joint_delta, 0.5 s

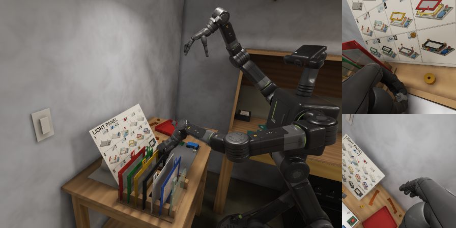R joints 130 21 -75 54 -97 104 -147, 519 -162 574, 0 0 -100, 100 0 0, 96, tips 15 -12 123, 21 106 124, 4 106 125, -13 107 122, -28 104 102. L joints 75 13 -87 62 39 -76 88, 644 96 36, 5 -4 -100, -86 -51 -2, 9, tips 15 -33 124, 24 -55 126, 6 -59 125, -10 -43 56, -22 -41 51. Torso joints 359. Base. Camera 531 960 656, 9 -92 -37, -99 -12 6

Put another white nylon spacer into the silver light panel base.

L488496497489491513503491t500492498i498506498m501504499r500501500l501501501 B500500500
